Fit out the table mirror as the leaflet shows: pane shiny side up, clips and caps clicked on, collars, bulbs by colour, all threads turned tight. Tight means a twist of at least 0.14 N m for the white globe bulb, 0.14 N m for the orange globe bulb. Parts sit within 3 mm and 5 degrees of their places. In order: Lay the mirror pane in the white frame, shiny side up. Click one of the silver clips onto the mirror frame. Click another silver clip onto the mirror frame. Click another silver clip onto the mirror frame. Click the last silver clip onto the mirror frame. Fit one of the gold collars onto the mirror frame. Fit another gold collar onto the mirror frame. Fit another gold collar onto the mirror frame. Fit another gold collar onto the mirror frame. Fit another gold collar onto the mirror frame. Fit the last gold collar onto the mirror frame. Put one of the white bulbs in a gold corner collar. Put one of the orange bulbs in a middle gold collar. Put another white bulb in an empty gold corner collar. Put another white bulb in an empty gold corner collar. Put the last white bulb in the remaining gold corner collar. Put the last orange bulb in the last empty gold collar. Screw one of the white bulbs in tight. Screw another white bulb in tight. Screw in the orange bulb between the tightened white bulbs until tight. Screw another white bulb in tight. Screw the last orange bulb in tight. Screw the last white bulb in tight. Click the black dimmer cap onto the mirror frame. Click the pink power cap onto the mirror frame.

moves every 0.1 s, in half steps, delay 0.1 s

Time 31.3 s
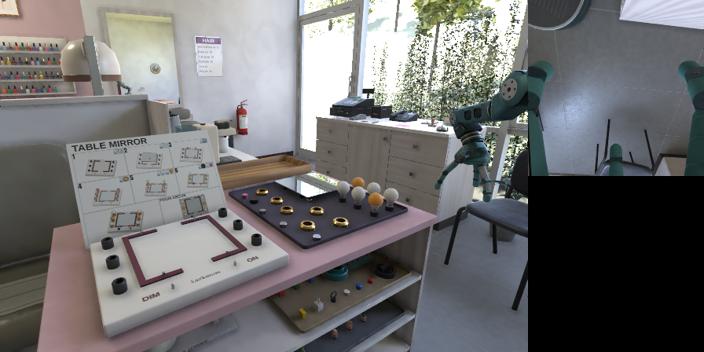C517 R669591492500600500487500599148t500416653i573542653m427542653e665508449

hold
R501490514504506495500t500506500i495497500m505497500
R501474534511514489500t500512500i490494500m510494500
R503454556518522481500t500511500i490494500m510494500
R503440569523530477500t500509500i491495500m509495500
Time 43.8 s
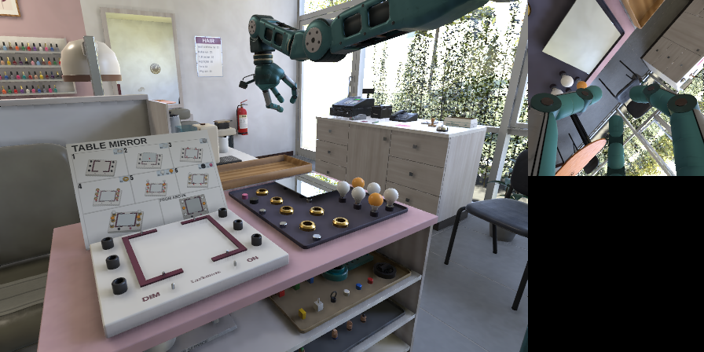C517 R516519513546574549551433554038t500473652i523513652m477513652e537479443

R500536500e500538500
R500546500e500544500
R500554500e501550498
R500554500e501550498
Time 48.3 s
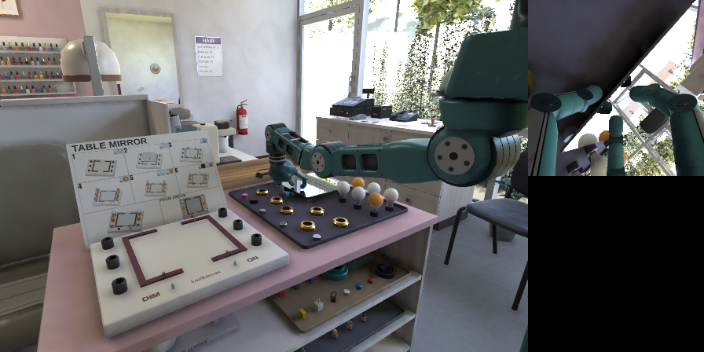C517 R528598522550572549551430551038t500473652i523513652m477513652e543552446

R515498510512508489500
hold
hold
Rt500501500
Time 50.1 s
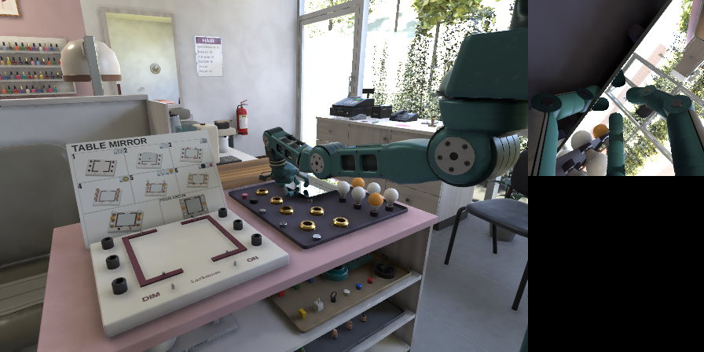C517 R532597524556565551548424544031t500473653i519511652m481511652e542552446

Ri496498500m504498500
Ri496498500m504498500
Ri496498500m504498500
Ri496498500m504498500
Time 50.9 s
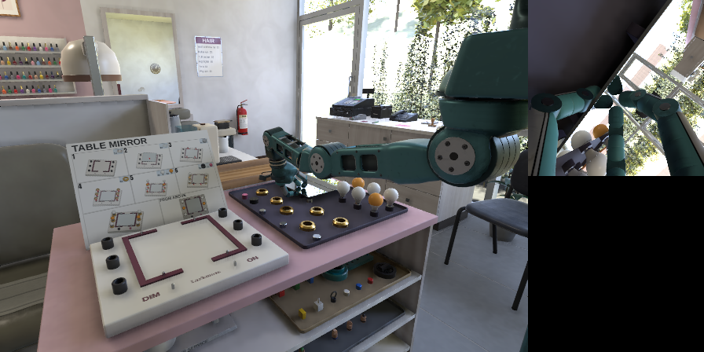C517 R532597524556565551548424544018t500472653i510506653m490506653e542552446

Ri495497500m505497500
Ri498499499m502499499
R502502501500500500500t500514495i484491489m516491489
Rt500526488i471483475m529483475
Rt500533481i465480464m535480464
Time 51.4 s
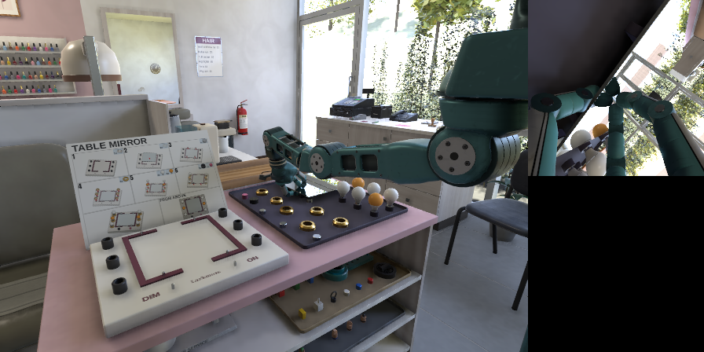C517 R532597524557564552548423543010t500474652i506503652m494503652e542552446

Ri466480466m534480466
Rt500529484
Rt500527485
hold
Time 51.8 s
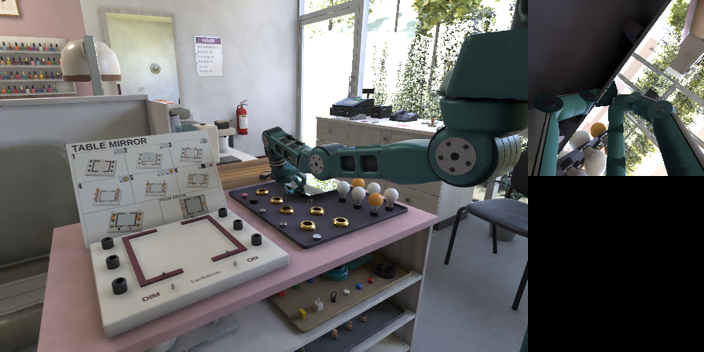C517 R532596524558562553546422541006t500478650i505503650m495503650e542552446

R500508500495500504500
R500502500500500500500i467481468
R498494499505500496500
R499484497512500489500
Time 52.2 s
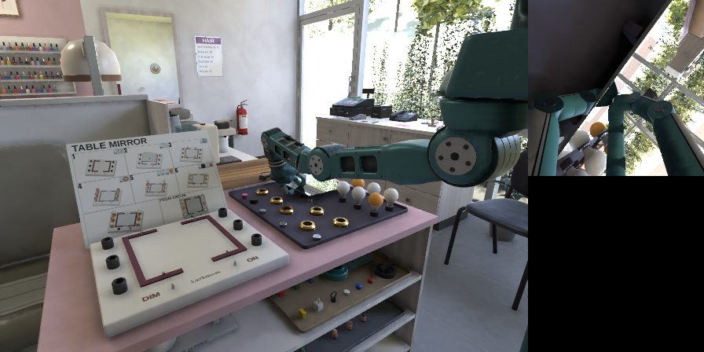C517 R532596524559559555544419539005t500479650i505503650m495503650e541554444

R499476497518500483500m533481468
R498472499522500481500i467481467m533481467
R498468499525502480500
R498462499526502479500t500521488
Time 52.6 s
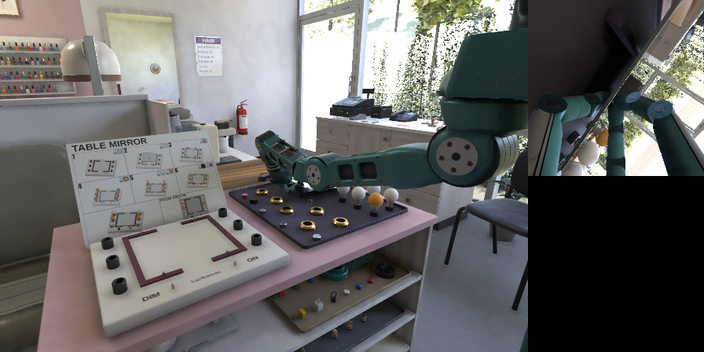C517 R532591524565545561535411529002t500484648i505503650m495503650e539559441

R497458498527504477500i466481467
R497456498527504477500m534480467
R498458499527502477500
R501462498525502476500
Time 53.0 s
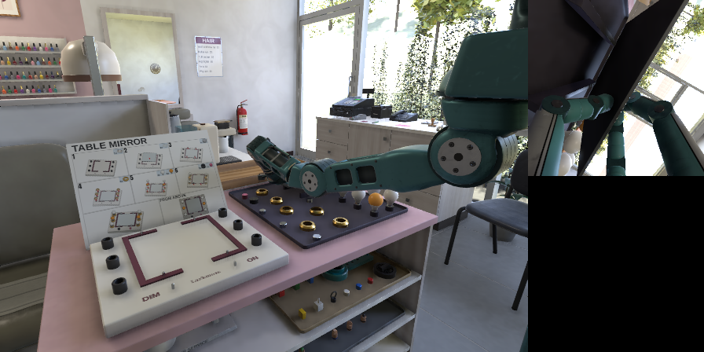C517 R532581524573519566519402508000t500489646i505503651m495503651e535561437

R498466499523502477500i465480466
R498464499515502484500
R500460500
R501472498502500497500
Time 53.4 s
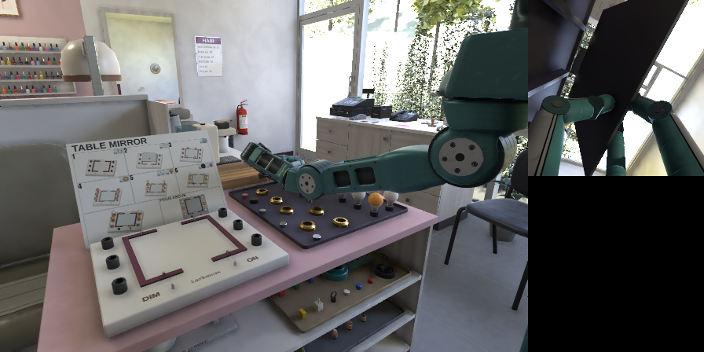C517 R532573524575501566505400495000t500489646i505503651m495503651e533561436

R501488498501500498500m535480466
R501498498
hold
hold
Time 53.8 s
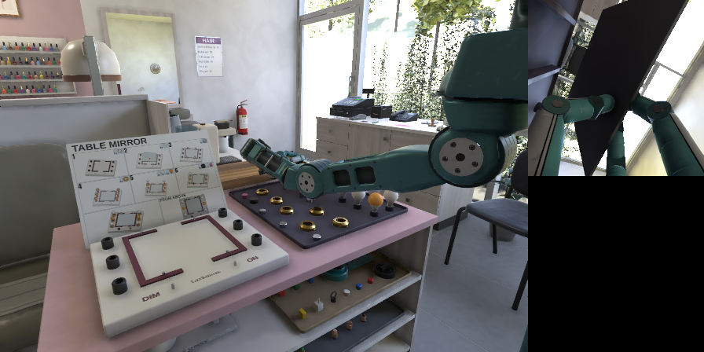C517 R532571524575500566505400495000t500489646i505503651m495503651e533561436

hold
hold
R498498499
hold
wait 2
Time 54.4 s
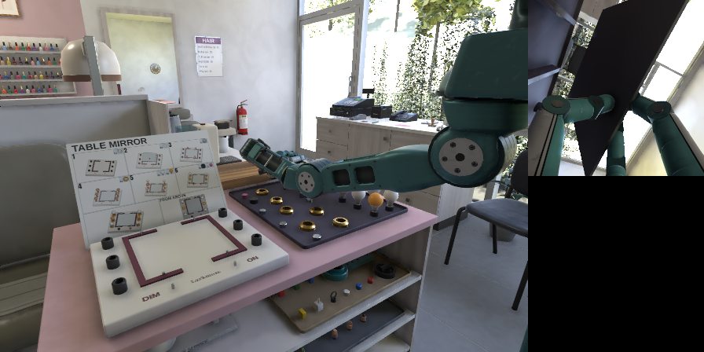C517 R531571524575500566505400495000t500489646i505503651m495503651e533560436

R501498498
R501494498
R501484498e500490500
R500472500e500476500
R500462500e500464500
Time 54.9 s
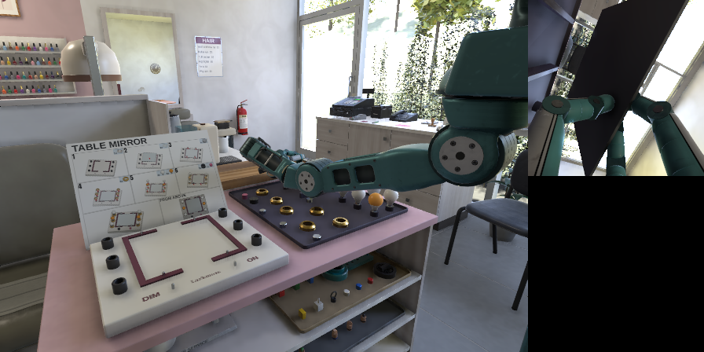C517 R531568524575500566505400495000t500489646i505503651m495503651e533558436

R501454498e500458500
R501444498e500452500
R500442500e500450500
R500446500e500452500
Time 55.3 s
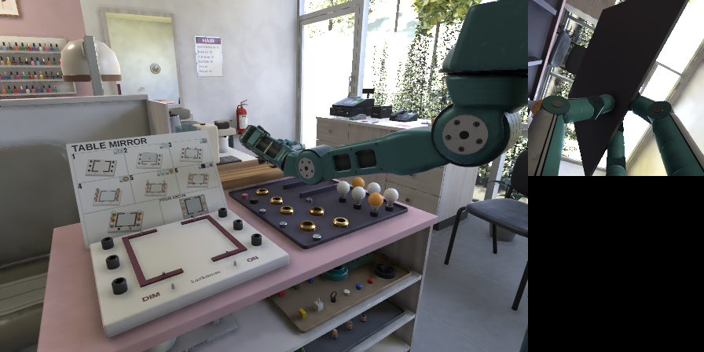C517 R531557524575500566505400495000t500489646i505503651m495503651e533549436

R500452500e500456500
R501458498e500458500
R501458498e500458500
R500454500e500456500
